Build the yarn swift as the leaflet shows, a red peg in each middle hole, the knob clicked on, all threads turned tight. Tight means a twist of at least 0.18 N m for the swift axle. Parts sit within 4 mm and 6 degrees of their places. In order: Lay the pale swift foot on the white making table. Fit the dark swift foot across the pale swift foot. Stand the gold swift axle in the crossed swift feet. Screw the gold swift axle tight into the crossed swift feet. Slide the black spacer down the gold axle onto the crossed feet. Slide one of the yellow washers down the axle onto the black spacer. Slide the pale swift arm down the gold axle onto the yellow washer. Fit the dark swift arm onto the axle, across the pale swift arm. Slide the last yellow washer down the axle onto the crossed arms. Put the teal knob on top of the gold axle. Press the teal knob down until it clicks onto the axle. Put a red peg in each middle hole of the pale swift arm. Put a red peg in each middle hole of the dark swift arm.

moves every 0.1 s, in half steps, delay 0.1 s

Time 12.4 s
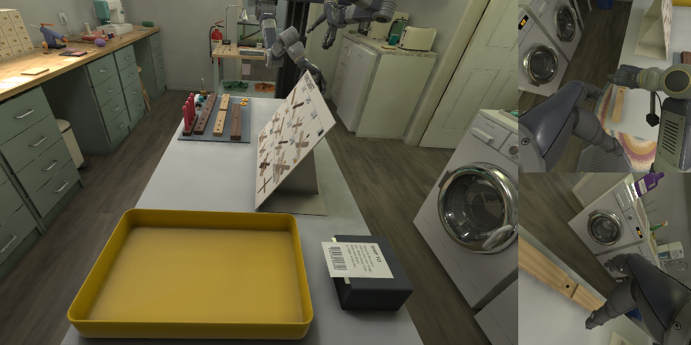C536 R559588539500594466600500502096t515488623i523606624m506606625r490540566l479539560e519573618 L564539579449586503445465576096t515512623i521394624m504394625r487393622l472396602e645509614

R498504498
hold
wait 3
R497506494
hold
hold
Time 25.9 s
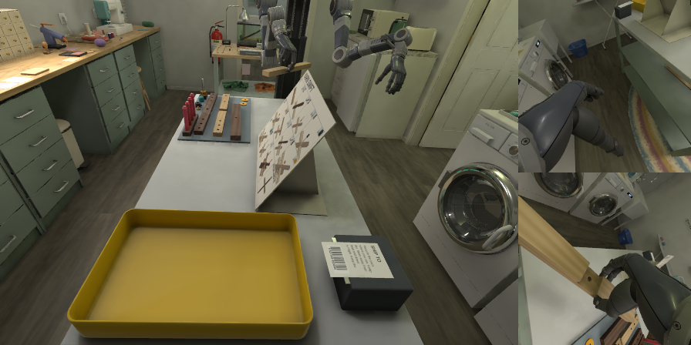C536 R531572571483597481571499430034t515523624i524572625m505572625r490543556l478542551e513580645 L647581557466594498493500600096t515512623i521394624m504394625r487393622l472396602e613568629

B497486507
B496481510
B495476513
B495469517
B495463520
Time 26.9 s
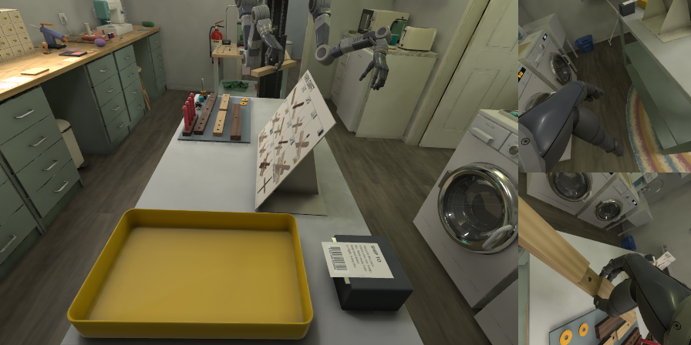C536 R513572572485597479579499439034t515523624i524572625m505572625r490543556l478542551e483580644 L631581573466594493480500598096t515512623i521394624m504394625r487393622l472396602e585568642

B489441532
B489437534
B488434535
B488432537
B488431537
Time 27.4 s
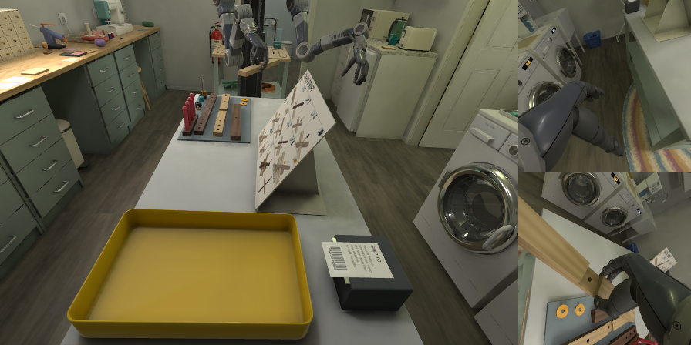C536 R495572571488597478586499450034t515523624i524572625m505572625r490543556l478542551e456580639 L611581587467594489468500595096t515512623i521394624m504394625r487393622l472396602e557568650

B487429538
B487428539
B487427540
B487427539
B487428539
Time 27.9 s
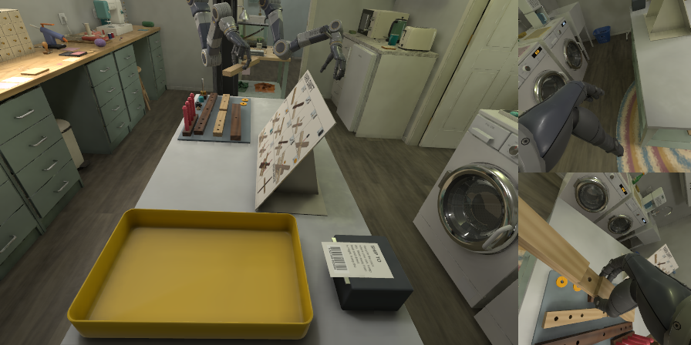C536 R474572567491597476593499463034t515523624i524572625m505572625r490543556l478542551e425580629 L587581601469594485454500589096t515512623i521394624m504394625r487393622l472396602e524568654

B487429539
B488429538
B488431537
B488433536
B488436535
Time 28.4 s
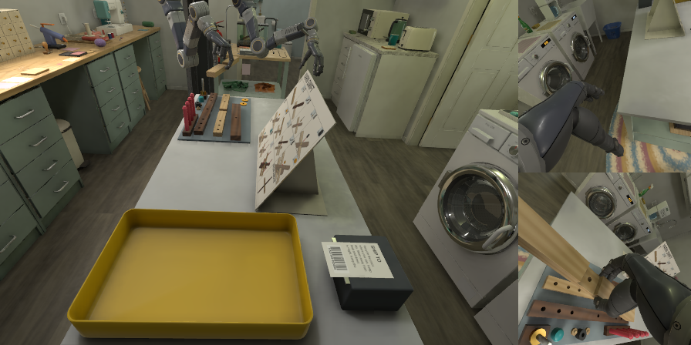C536 R454572561495597475597499477034t515523624i524572625m505572625r490543556l478542551e398580615 L561581610472594480442500581096t515512623i521394624m504394625r487393622l472396602e492568654

B489439533
B489442531
B490445529
B491449528
B491454525
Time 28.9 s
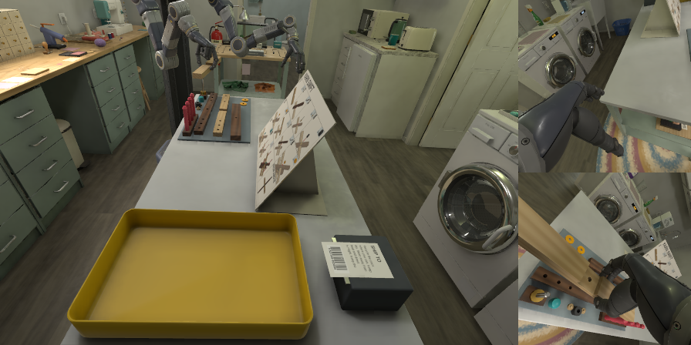C536 R438572553498597475599499489034t515523624i524572625m505572625r490543556l478542551e377580600 L538581615475594477432500574096t515512623i521394624m504394625r487393622l472396602e466568650

B491458522
R527506503500500502500 B492463520
Rt504534487m500484495 B494468518
B495473515
B496478512
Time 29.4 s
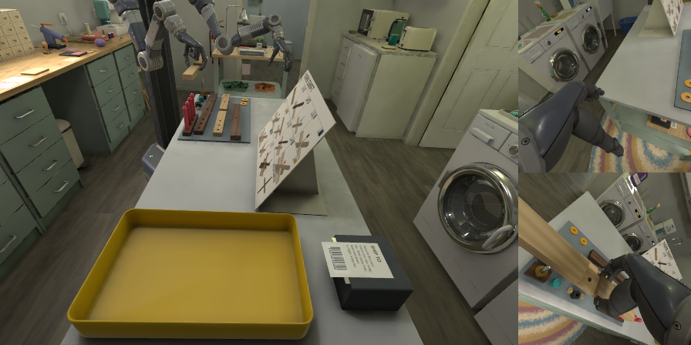C536 R430572548500597475600499496034t515523624i524572625m506572625r490543556l478542551e366580590 L524581617476594475427499568096t515512623i521394624m504394625r487393622l472396602e451567647

B497484509
B498489506
hold
B500497501
B501495502
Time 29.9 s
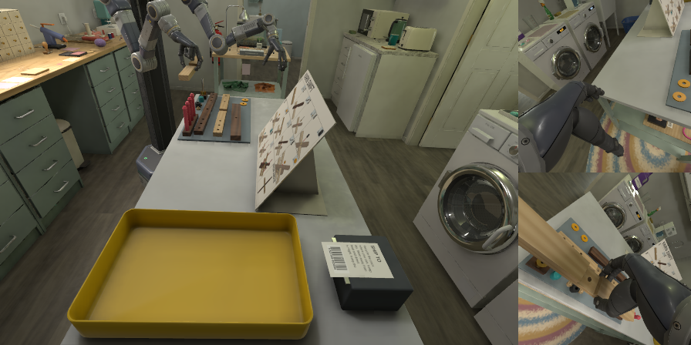C536 R426572545501597475600499499034t515523624i524572625m506572625r490543556l478542551e363580587 L519581617477594475425500566096t515512623i521394624m504394625r487393622l472396602e447567646

B503490506
B505484508
B507479510
B508474513
B509470515
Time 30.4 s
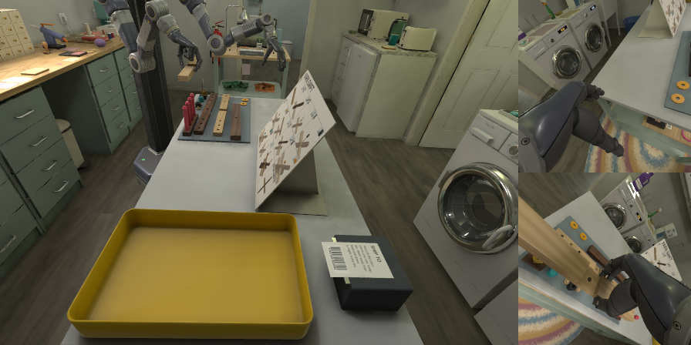C536 R425572540502597475600499501034t515523624i524572625m506572625r490543556l478542551e361580579 L516581614478594474423500564096t515512623i521394624m504394625r487393622l472396602e443567640

B511465517
B512462519
B514458522
B515453524
B517449526
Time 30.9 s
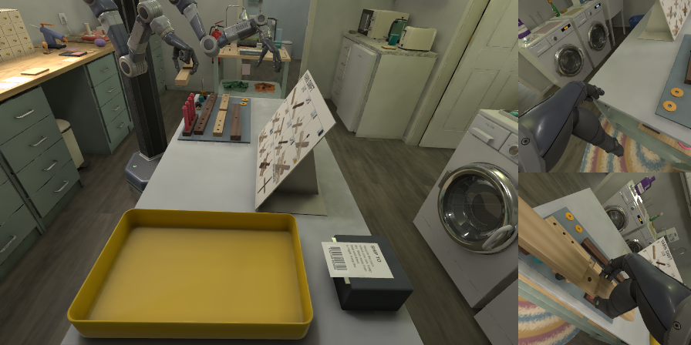C536 R424572526503597475600499509034t515523624i524572625m506572625r490543556l478542551e357580558 L510581606480594472419500559096t515512623i521394624m504394625r487393622l472396602e434567626

B517446527
B518443528
B520441530
Rt505534487i497481494 B521438531
B522436532
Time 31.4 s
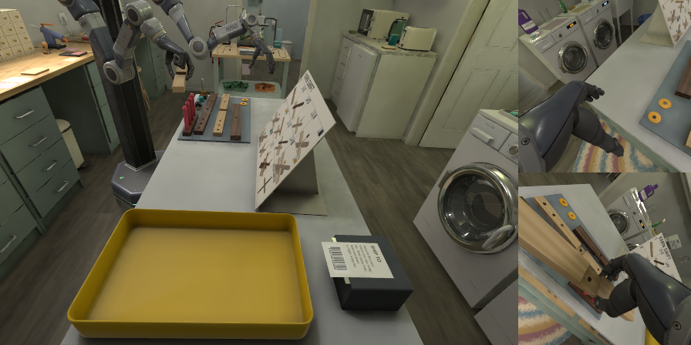C536 R424572505506597475598499520034t515523624i524572625m506572625r490543556l478542551e354580528 L500581594483594470413500549096t515512623i521394624m504394625r487393622l472396602e423567604

B523434532
B524433534
B524431535
B523430536
B523429537
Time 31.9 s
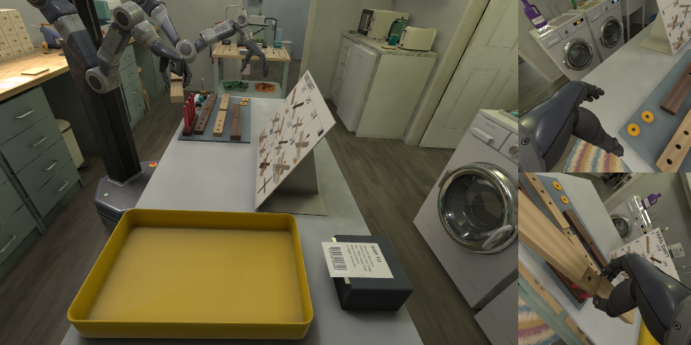C536 R429572478509597476595499532034t517523624i523572625m506572625r490543556l478542551e356579492 L493581576487594468407500538096t515512623i521394624m504394625r487393622l472396602e414567576

B523429537
B523430536
B523431535
R506504497 B523431535
Rt502534487 B523432534
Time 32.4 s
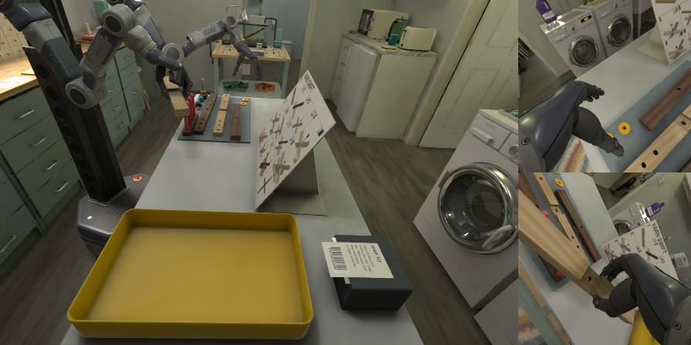C536 R435572453512597478589499545034t517523624i523572625m506572625r490543556l478542551e362579457 L485581559491594467403500525096t515512623i521394624m504394625r487393622l472396602e408567547

B522434533
B522436532
B521438532
B520441530
B518444529
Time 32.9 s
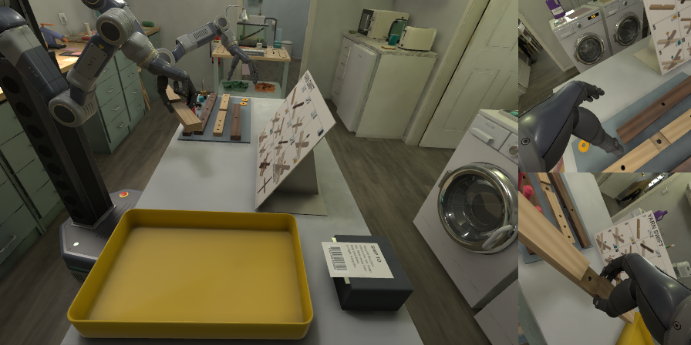C536 R445572430515597479583499555034t516523624i523572625m506572625r490543556l478542551e371579425 L482581541495594466401500513096t515512623i521394624m504394625r487393622l472396602e406567521

B517446527
B516450525
B515454523
B514458522
B512461520
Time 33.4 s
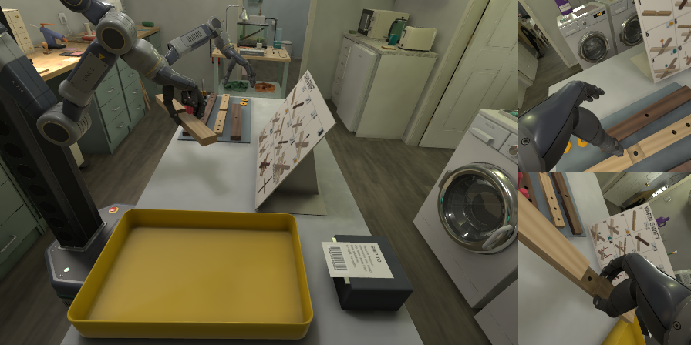C536 R454572413517597481578499563034t516523624i523572625m506572625r490543556l478542551e381579402 L480581527499594466400500503096t515512623i521394624m504394625r487393622l472396602e407567501

L504504504 B511466517
B509471514
Rt501534487 B508476512
B506480510
B505485508
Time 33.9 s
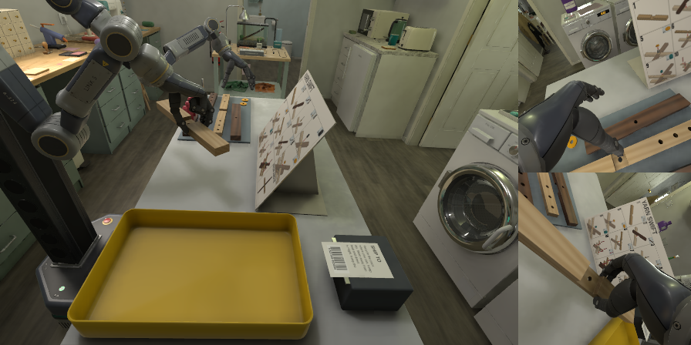C536 R461572403518597482574499568034t515523624i523572625m506572625r490543556l478542551e387579389 L480581519501594466400500497096t515512623i521394624m504394625r487393622l472396602e408567489

B503490505
B501495503
hold
hold
hold
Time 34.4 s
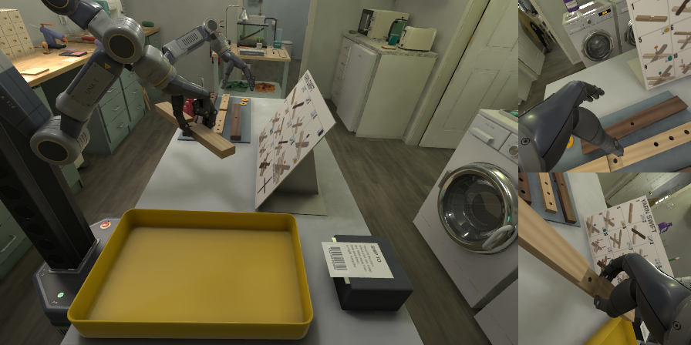C536 R462572401518597482573499569034t514523624i523572625m506572625r490543556l478542551e389579387 L479581517501594466400500496096t515512623i521394624m504394625r487393622l472396602e408567487

hold
hold
hold
hold
hold
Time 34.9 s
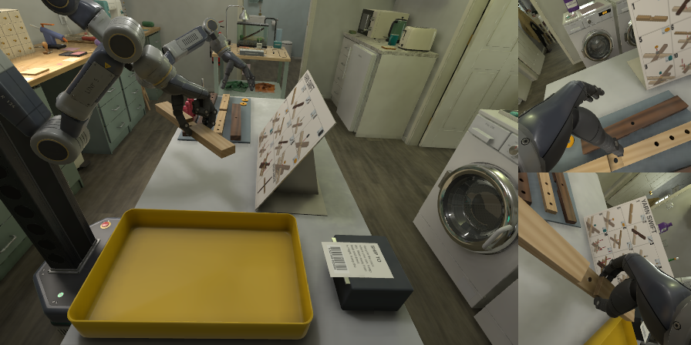C536 R462572402518597482573499569034t514523624i523572625m506572625r490543556l478542551e389579387 L479581518501594466400500496096t515512623i521394624m504394625r487393622l472396602e408567487

hold
L504504500i501500500r500511501l500502501
Li502500500m501500500r500542494l502524507
Li502500500m502500500r502563467l506554496
Lm502500500r503549448l507560468
Ll505537455
Rt504534487 Ll501510466
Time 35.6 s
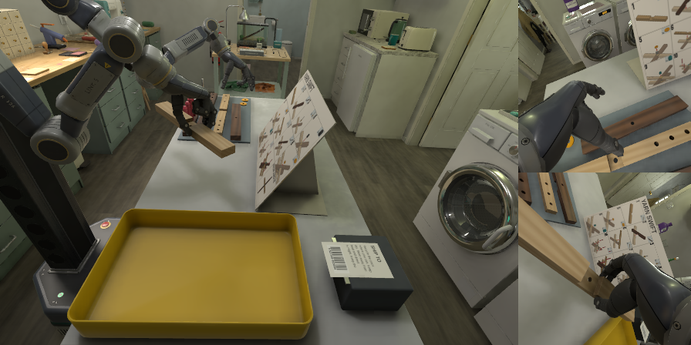C536 R462572401518597482573499569034t514523624i523572625m506572625r490543556l478542551e389579387 L479581518501594466400500496096t515512623i523394624m506394625r490460580l478459585e408567487

Ll500500486
Lt500499500i500502501m500501500r500500495l500499494
L502512502t500491501i500512501m500509500
L502528504t500489501i500514501m500512500
L501548508500498500500t500486501i501511500m500512500
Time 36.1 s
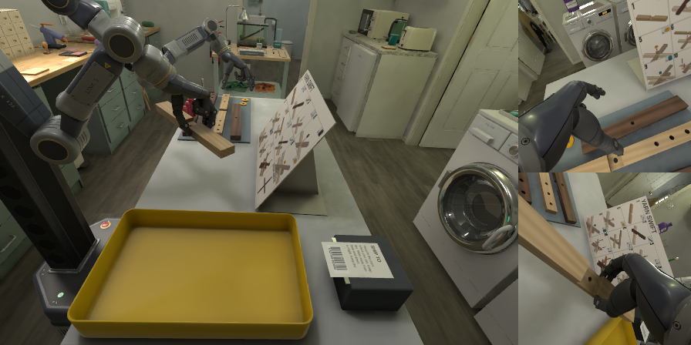C536 R462572401518597482573499569034t515523624i523572625m506572625r490543556l478542551e389579387 L479582518501594466400500496090t515507624i523403626m506399625r490460567l479461560e407568487

L501564512500496500500t500488500i501510500m500512500
L501564512t500487500i500511500m500512500
L501552510500498500500t500494500i500504500m500511500
L501534506t500495500i500504500m500505500
Lt500494500i500503500
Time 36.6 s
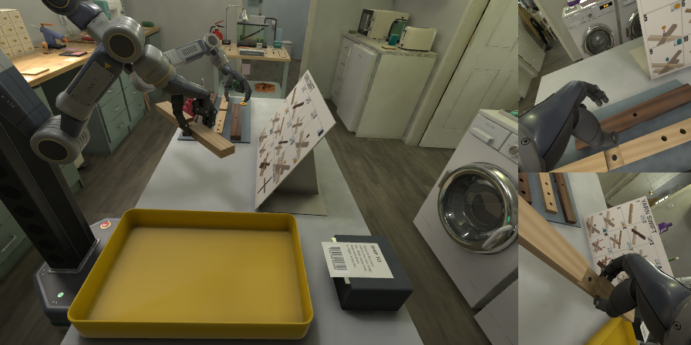C536 R462572402518597482573499569034t515523624i523572625m506572625r490543556l478542551e389579387 L478596520502594466400499494057t515490624i524417626m506418625r490460566l479461560e403571487

L504506502t501476497i499513499m500509498r500499498l500500498
Lt500494499i500504499m500504499r500500499l500500499
Lt500506500i500497500m500499500r500500501
L504502500r500500501l500500501
hold
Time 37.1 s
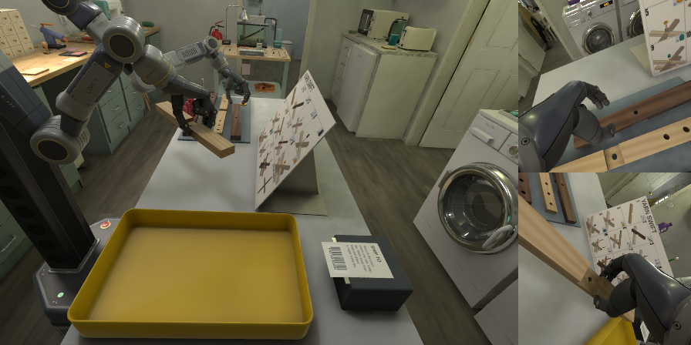C536 R462572402518597482573499569034t515523624i523572625m506572625r490543556l478542551e389579387 L478597520502594466400500494046t515483624i524421625m506421625r490460566l478461559e403571487

L504506498
L505522493500498500500
L507536489
L506548485
L506550483
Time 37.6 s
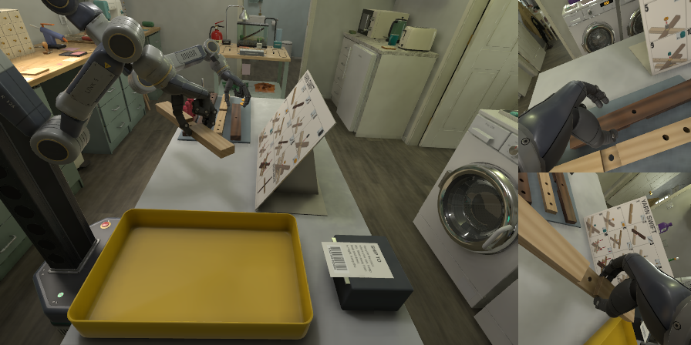C536 R462572401518597482573499569034t515523624i523572625m506572625r490543556l478542551e389579387 L479602519502594466400500493052t515487624i523420626m506420625r490460566l478461560e400573485

L504544485
L505532489t500494500i500505500m500504500
L504520496
L504510500t500494500i500505500m500504500
Lt500496500i500505500m500504500
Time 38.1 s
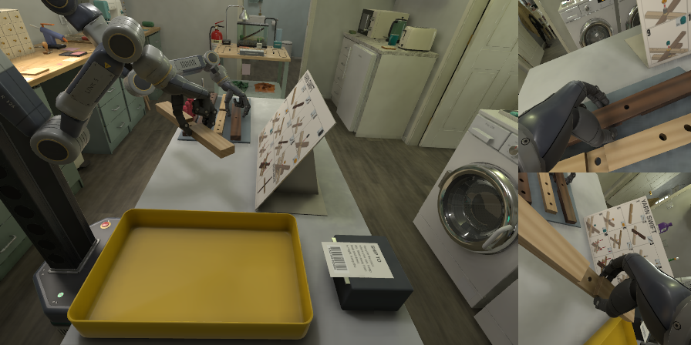C536 R462572401518597482573499569034t515523624i523572625m506572625r490543556l478542551e389579387 L479610516502594466400500493043t515482624i523424626m506423625r490460566l478461560e398574484

Lt500497500i500505500m500504500
Lt500497500i500506500m500504500
Lt500502500i500501499m500504500
Lt500499500i500502499m501500500
L504502502t501483496i499508498m500505498r500500498l501500499
L504496502t503468491i499515497m500512496r500500497l501500497
